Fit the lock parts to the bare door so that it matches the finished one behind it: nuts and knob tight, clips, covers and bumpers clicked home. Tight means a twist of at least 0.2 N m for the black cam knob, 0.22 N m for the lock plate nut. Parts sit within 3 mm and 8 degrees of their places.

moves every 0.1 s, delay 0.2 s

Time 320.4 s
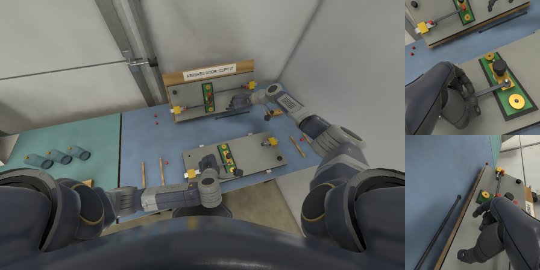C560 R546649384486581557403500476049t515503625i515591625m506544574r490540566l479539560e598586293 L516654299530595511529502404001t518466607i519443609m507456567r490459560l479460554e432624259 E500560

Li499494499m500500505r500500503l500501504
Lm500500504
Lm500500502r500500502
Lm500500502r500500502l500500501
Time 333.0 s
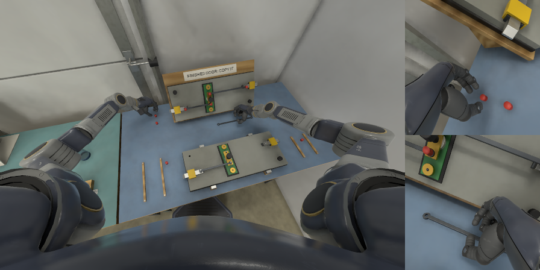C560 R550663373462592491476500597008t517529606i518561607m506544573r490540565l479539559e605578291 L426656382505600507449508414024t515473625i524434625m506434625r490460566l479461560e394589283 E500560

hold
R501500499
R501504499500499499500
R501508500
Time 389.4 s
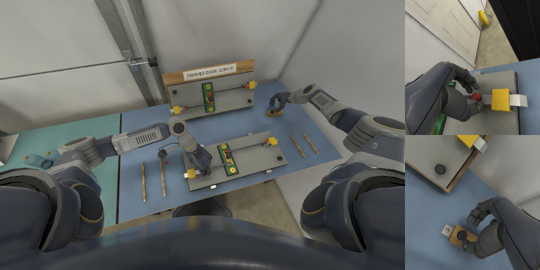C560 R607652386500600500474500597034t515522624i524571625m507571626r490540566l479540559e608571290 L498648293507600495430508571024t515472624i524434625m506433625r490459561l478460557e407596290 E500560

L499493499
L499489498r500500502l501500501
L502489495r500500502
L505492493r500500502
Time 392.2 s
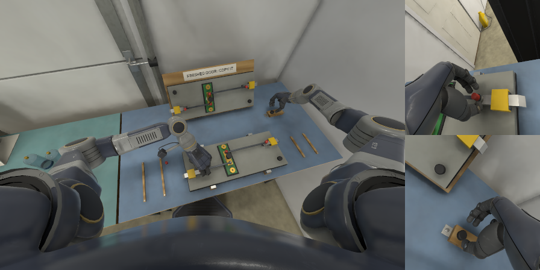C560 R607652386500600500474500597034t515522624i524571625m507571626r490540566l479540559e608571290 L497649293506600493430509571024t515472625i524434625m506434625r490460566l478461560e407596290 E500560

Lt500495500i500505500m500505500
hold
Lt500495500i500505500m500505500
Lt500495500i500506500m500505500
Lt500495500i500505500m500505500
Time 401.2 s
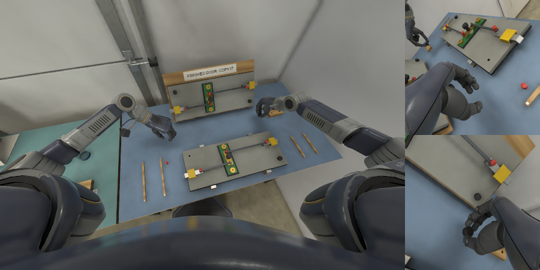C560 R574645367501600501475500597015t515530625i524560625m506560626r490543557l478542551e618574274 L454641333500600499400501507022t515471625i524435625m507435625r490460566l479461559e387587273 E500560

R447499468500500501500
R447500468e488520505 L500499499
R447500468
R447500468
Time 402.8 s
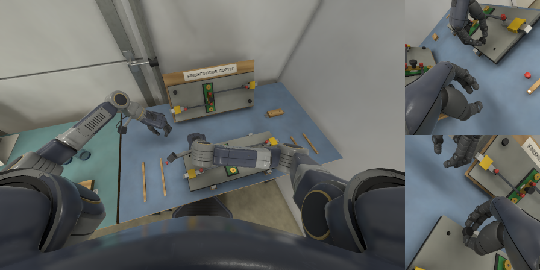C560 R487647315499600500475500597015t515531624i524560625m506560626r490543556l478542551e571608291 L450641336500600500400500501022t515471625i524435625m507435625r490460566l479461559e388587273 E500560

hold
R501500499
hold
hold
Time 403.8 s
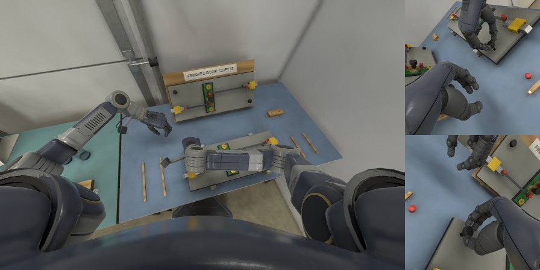C560 R484649314499600500475500597015t515530624i524560625m506560626r490543556l478542551e570609290 L451641336500600500400500501022t515471625i524435625m507435625r490460566l479461559e387587273 E500560

R500503498501500498500 L501500499
R500506498503500497500
R500505499
R501504499
R501504499
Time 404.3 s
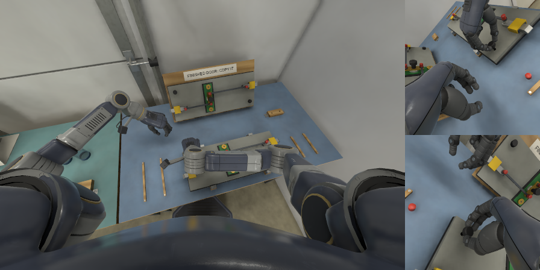C560 R484651313502600503475498597015t515530624i524560625m506560626r490543556l478542551e569609290 L451641336500600500400500501022t515471625i524435625m507435625r490460566l479461559e388587273 E500560

R501504499
hold
hold
R501500499
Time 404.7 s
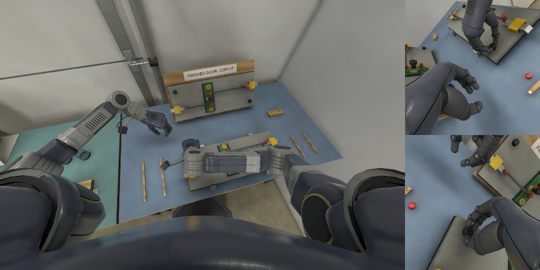C560 R484653314502600503475498597015t515530624i524560625m506560626r490543556l478542551e569609290 L451641336500600500400500501022t515471625i524435625m507435625r490460566l479461559e388587273 E500560

hold
hold
R501502499
R501505499
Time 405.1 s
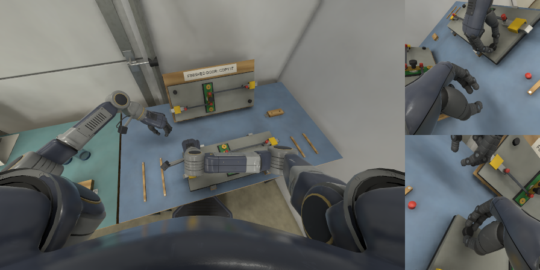C560 R484653313502600503475498597015t515530624i524560625m506560626r490543556l478542551e569609290 L451641336500600500400500501022t515471625i524435625m507435625r490460566l479461559e388587273 E500560

R501504499
Ri499496499m500494497r500500499
hold
hold
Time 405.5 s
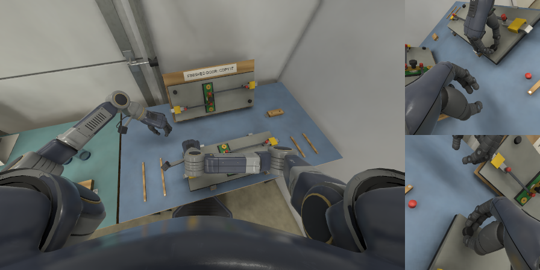C560 R484654313502600503475498597015t515530624i524560625m506560626r490543556l478542551e569610289 L451641336500600500400500501022t515471625i524435625m507435625r490460566l479461559e388587273 E500560

Rt501516495i498493498m499491496r500500501
R501500499t502522492i498490496m499488494
Rt502523492r499500500
R501501499i498489496r500500499
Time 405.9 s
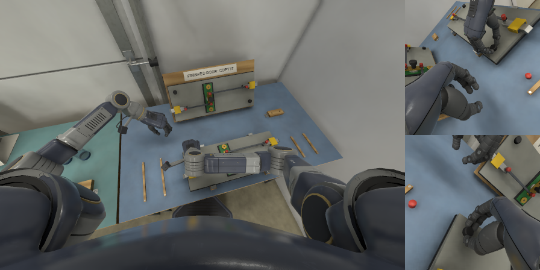C560 R484654313502600503475498597014t515531624i524561625m506559625r490543557l478542551e569610289 L451641336500600500400500501022t515471625i524435625m507435625r490460566l479461559e388587273 E500560

R501503499
R501505499
R501507499
R501509499
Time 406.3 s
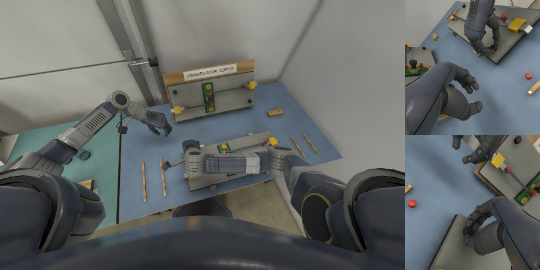C560 R484655314501600503475497597013t515531624i523560625m506559625r490543556l478542551e569610289 L451641336500600500400500501022t515471625i524435625m507435625r490460566l479461559e388587273 E500560

R501511499
R501511499
R501511499
hold
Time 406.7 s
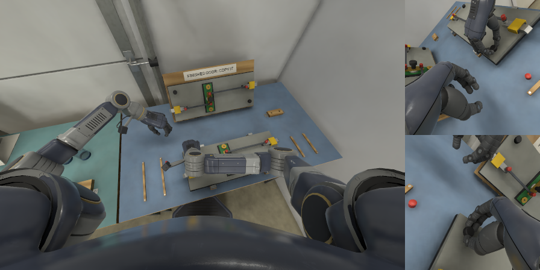C560 R484655314501600504475497597013t515531624i523560625m506559624r490543556l478542551e569610289 L451641337500600500400500501022t515471625i524435625m507435625r490460566l479461559e387587274 E500560

hold
R501507499
R501502499e500498503
R501500499
R501499499
R501497499
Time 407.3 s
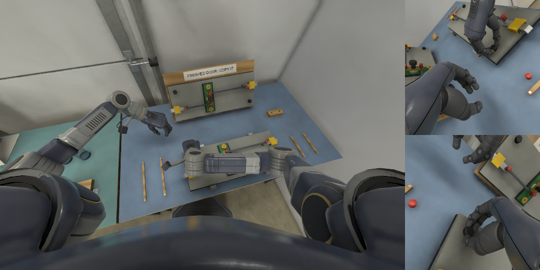C560 R484655314501600503475498597013t515531624i523560625m506559625r490543556l478542551e569610290 L451641337500600500400500501022t515471625i524435625m507435625r490460566l479461559e388587274 E500560

R501496499
Rt502521493i499490497m500490496 L501499498
Rt502523492i498489496m499489495
hold
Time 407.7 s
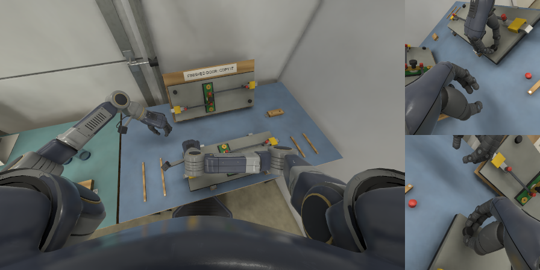C560 R484655313502600503475498597013t515531624i524560625m506559625r490543556l478542551e569610289 L451641336500600500400500501022t515471625i524435625m507435625r490460566l479461559e388587273 E500560

hold
R501499499t501512497i499494499m500494498
R501500499t501500500i501500500m501500500
R501500499t500498500i501501500m501502500
Rt500498500i500503500m501503500
R501498499t500497500i500504500m500504500
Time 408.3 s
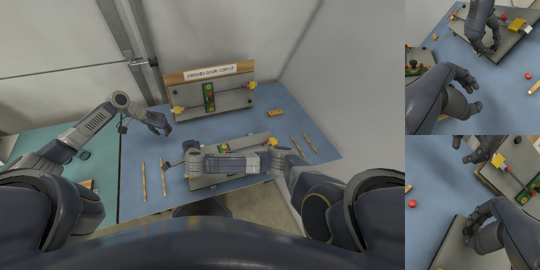C560 R484655314502600503475498597016t515529625i524561626m506560626r490543556l478542551e569610289 L451641336500600500400500501022t515471625i524435625m507435625r490460566l479461559e388587273 E500560

R501495499t500494500i500507500m500509500r500499502l500500501
R501489499i500506500r500497503l500500503
R500485498t500498500m500505500r500498506l500499504
R501490499r500499504l501498506
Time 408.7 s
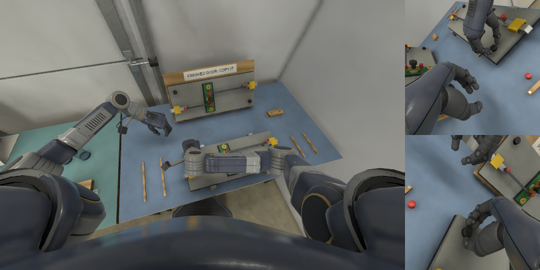C560 R484652313502600503475498597029t515524625i524568625m506568626r490542558l478542552e569609290 L451641336500600500400500501022t515471625i524435625m507435625r490460566l479461559e388587273 E500560

R501497499r500500503
Rr500500502l500500502
Rr500500502l500500502
R500498499t500501500i500499500m500499500r500500504l501499502
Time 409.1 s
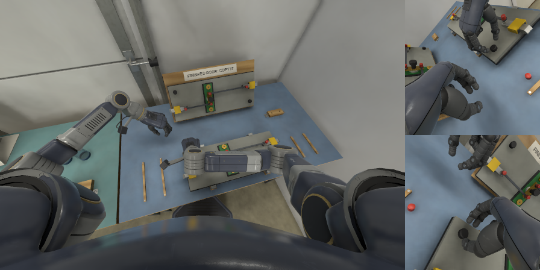C560 R484650313502600503475498597030t515524625i524569626m506569626r490540563l478540558e569609290 L451641336500600500400500501022t515471625i524435625m507435625r490460566l479461559e388587273 E500560

R494493497t500506499i499497499m500497499r500500502l501499501
R486489495501499501500t500503500i500497500m500497500r500500502l501500501
R476491493t500505499i499497499m500497499l500500499e475497510
R467495491502500501500t500499500i500499500m500499500l500500501e466496510
R457500489503500502500e457496507
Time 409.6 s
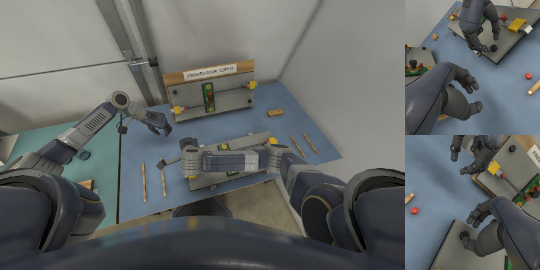C560 R479647312501600503474497597024t515528624i524567625m506567625r490540565l479539560e562609293 L451641336500600500400500501022t515471625i524435625m507435625r490460566l479461559e387587273 E500560

R452505488503500502500e453495504
R459513488503500502500e461497499
R472519491502500502500l500500499e475500496
R486523496
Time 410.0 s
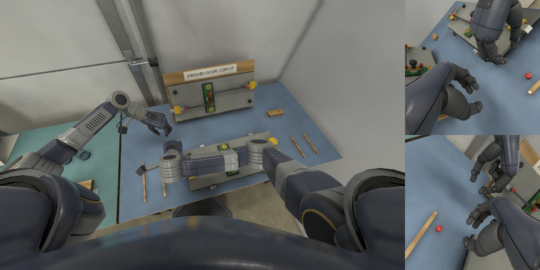C560 R460648308499600507474493596024t515527624i524566625m506566625r490540566l479539560e543607294 L451641336500600500400500501022t515471625i524435625m507435625r490460566l479461559e388587273 E500560

R497522499
R501514499
hold
hold
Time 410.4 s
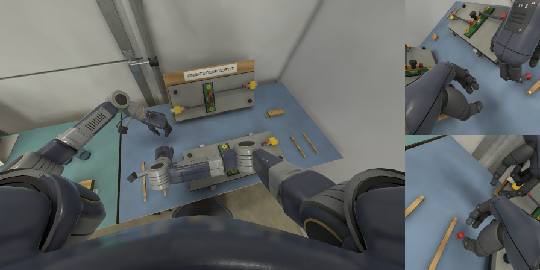C560 R455657307498600508475492596024t515527624i524566625m506566625r490540566l478539559e540608292 L451641336500600500400500501022t515471625i524435625m507435625r490460566l479461559e388587273 E500560

hold
Re501503497
Re503509489
Re503513484
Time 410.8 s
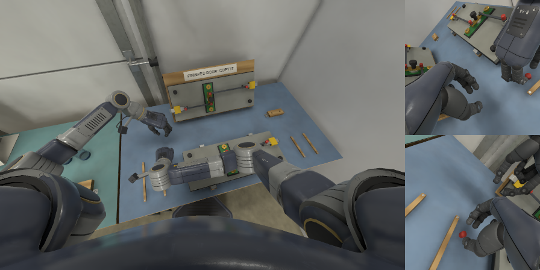C560 R455658307498600508475492596024t515527624i524566625m506566625r490540566l478539559e540609292 L451641336500600500400500501022t515471625i524435625m507435625r490460566l479461559e388587273 E500560

Re503513482
hold
hold
hold
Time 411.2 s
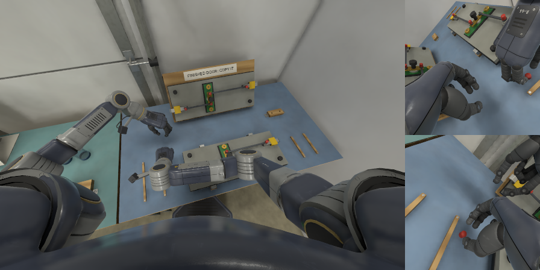C560 R455658307498600508475492596024t515527624i524566625m506566625r490540566l478539559e541614285 L451641336500600500400500501022t515471625i524435625m507435625r490460566l479461559e388587273 E500560

R501504499
R502508498501500501500
R502510497
R501510498
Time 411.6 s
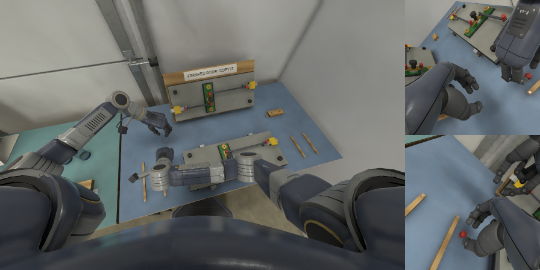C560 R455659307498600508475492596024t515527624i524566625m506566625r490540566l478539559e542614285 L451641336500600500400500501022t515471625i524435625m507435625r490460566l479461559e388587273 E500560

R501508499
R501505500
hold
hold
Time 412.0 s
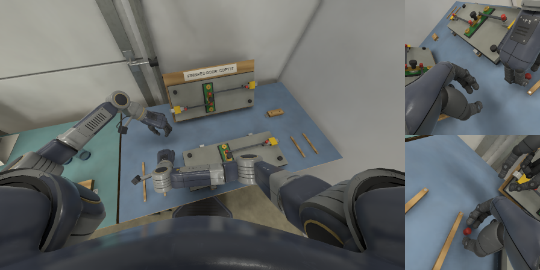C560 R455663306497600509475491596024t515527624i524566625m506566625r490540566l478539559e542615284 L451641336500600500400500501022t515471625i524435625m507435625r490460566l479461559e388587273 E500560

hold
Rt500504500i500496500m500496500
hold
Rt500504500i500496500m500495500
Rt500504500i500496500m500495500
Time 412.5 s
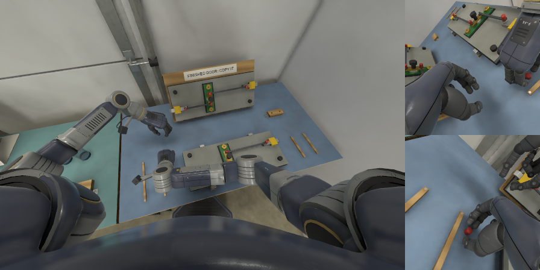C560 R455664306497600509475491596019t515530624i524563625m506563625r490540566l478539559e542615284 L451641336500600500400500501022t515471625i524435625m507435625r490460566l479461559e388587273 E500560

Ri500496500m500495500
Rt500503500i500496500m500495500
Rt500504500i500496500m500495500
Ri500496500m500495500
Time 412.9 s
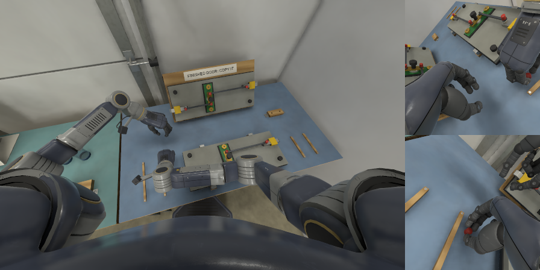C560 R455664306497600509475491596010t515533624i524559625m506558625r490540566l478539559e542615284 L451641336500600500400500501022t515471625i524435625m507435625r490460566l479461559e388587273 E500560

Rt500499500i500495500m501500500
Rt500503499i500499500m500499499
Rt500509498i499498499m500497498r500500498l501500498
Rt501509497r500500497
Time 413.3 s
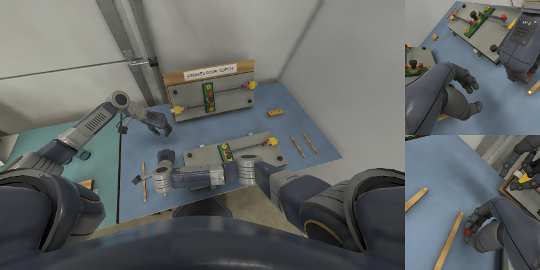C560 R455664306497600509475491596008t515533625i524556626m507556626r490540566l478539559e542615284 L451641336500600500400500501022t515471625i524435625m507435625r490460566l479461559e388587273 E500560

Rt501507498m500496499l501500497
Ri499497499r500500497
Rr500500497l500500498
Rt500506499l500500498
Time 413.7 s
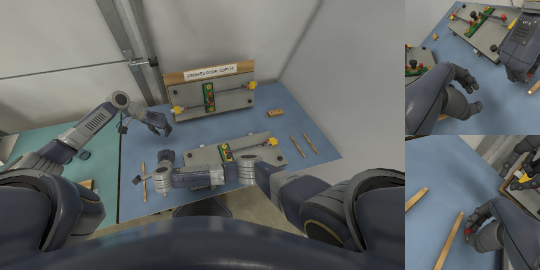C560 R455664306497600509475491596006t516535624i524557626m506556626r490540563l479539556e542615284 L451641336500600500400500501022t515471625i524435625m507435625r490460566l479461559e388587273 E500560

hold
R501498499r500501498l500501498
R501495499
R501491499
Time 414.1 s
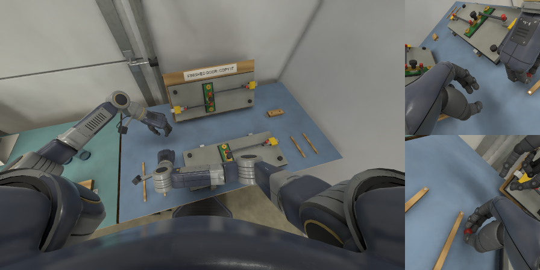C560 R455663306497600509475491596007t516535625i523557626m507556626r490540560l479539554e542615284 L451641336500600500400500501022t515471625i524435625m507435625r490460566l479461559e388587273 E500560

R500487499
R501482499
R501476499
R504472499500499500500
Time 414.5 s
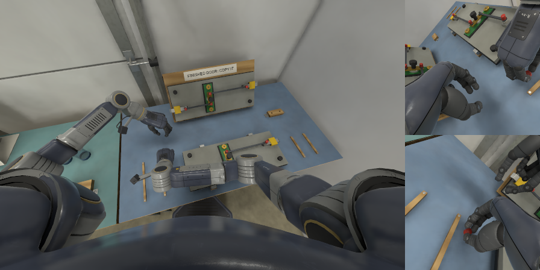C560 R455658306497600509474491596007t516535625i523557626m507556626r490541559l479540553e542614284 L451641336500600500400500501022t515471625i524435625m507435625r490460566l479461559e388587273 E500560

R508468499500495499500
R519469499499488499500
R534475498498479499500e544512486
R541482497498474499500t499508498i500496499m499496498r499501499l500501499e550520465
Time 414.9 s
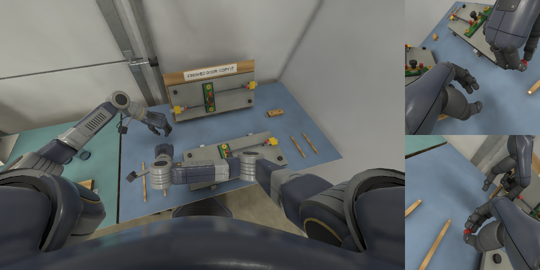C560 R459645306497600508466492594007t516535625i523557626m507556626r490541559l479540553e547614286 L451641336500600500400500501022t515471625i524435625m507435625r490460566l479461559e388587273 E500560

R537489497499476499500t499509497e540520453
R532495498500479499500r500501498e530514456
R530497499500480499500i499496498m500495498r500501498l500501499e528506469
R530498500500480500500e535497488
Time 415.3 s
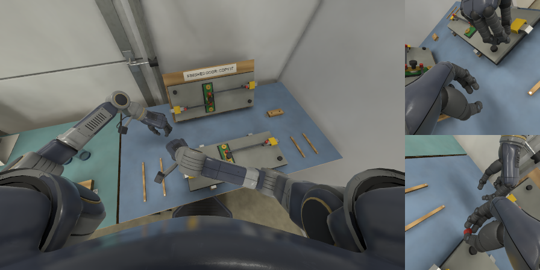C560 R474640305496600505435494576006t515536624i524557626m506556626r490542558l478541553e564622268 L451641336500600500400500501022t515471625i524435625m507435625r490460566l479461559e387587273 E500560

R532500500500479500500e542488501
R535501499499479499500
R541501498499475499500
R549501497499469500500
